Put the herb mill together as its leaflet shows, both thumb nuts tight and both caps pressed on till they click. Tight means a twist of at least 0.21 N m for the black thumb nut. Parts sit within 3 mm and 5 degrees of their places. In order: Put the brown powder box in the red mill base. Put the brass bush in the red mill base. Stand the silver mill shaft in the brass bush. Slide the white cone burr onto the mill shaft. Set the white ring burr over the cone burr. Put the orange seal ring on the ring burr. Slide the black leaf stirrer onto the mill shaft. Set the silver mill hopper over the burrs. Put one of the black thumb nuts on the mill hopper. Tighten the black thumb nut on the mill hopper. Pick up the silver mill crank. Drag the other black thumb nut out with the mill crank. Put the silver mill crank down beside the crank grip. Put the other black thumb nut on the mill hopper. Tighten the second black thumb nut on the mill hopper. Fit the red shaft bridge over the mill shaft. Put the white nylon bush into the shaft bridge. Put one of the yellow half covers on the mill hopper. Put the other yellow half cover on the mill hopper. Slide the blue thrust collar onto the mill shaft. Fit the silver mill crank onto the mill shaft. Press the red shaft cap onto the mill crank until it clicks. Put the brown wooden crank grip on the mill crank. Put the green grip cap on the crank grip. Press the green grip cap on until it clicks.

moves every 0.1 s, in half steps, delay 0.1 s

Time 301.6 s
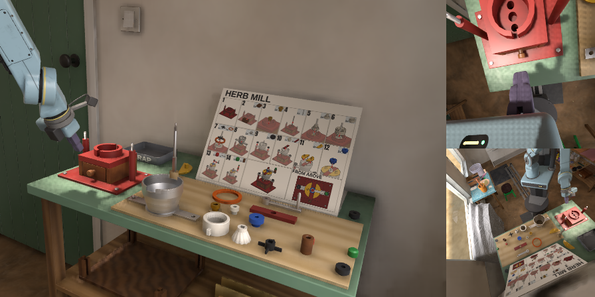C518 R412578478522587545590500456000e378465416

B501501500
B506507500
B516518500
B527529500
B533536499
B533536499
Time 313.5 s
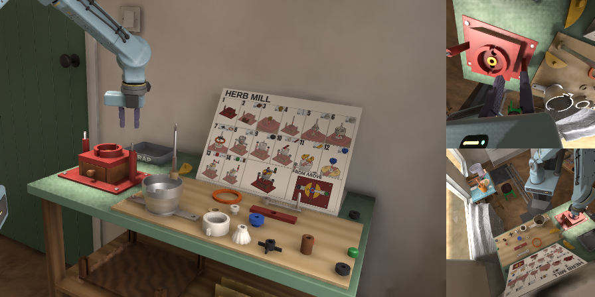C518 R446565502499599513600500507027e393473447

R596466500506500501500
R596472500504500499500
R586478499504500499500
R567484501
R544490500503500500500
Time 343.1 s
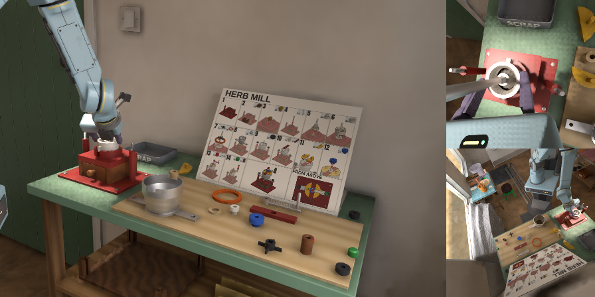C518 R431579501507576564599500489059e402468439

R499514498
R500516500
R500512500
R500506500
hold
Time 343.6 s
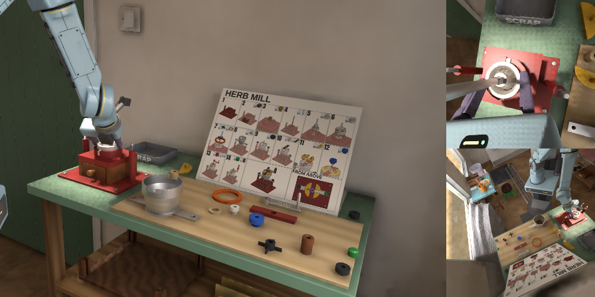C518 R431582501507576564599500489059e402470441

hold
R500502500500498500515
R500502500500498500505
R500502500500500500500
hold
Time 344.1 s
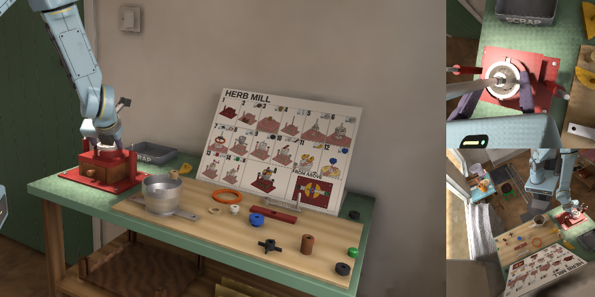C518 R431582501506576564599500490064e402470441

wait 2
R500498500
R502494499
R501478492
R507462483
R531454475500498500500
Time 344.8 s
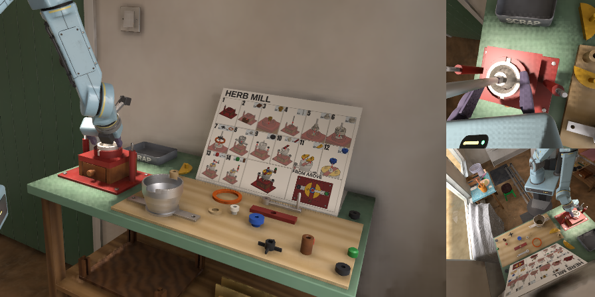C518 R432580501507576564599500490065e402468440

R558458471500496500500
R584466466500496500500
R594476466498494501500
R599484466498494501500
R602488463500494500500
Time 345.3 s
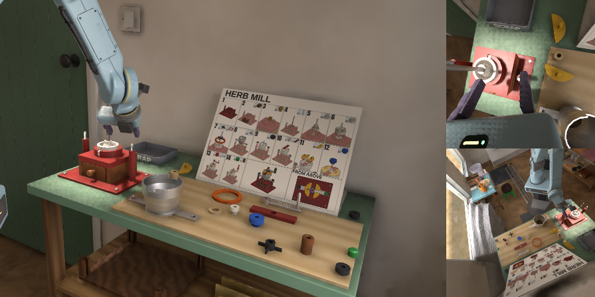C518 R448570492504576564600500493065e413463426

R601492466500494500500
R601496466500496500500
R600500465500496500500
R600506465500494500460
R600516467500494500460
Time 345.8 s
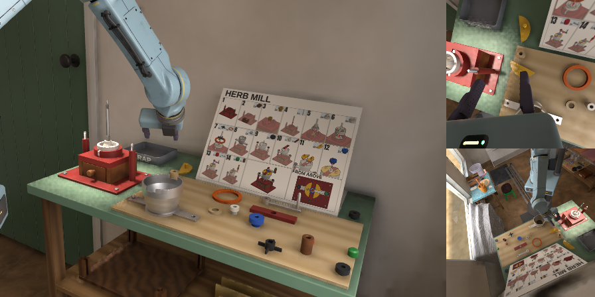C518 R476568483501576564600500498065e428469421

R598528468500494500460
R595540468500496500460
R589550470502496499472
R583558472500496497500
R581564471499496498500
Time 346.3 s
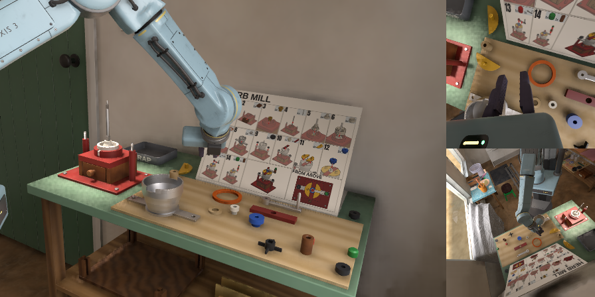C518 R503576474498576565600501503017e445485419

R573566474500496500500
R565566478500496500500
R548552485
R530534491
R514516495
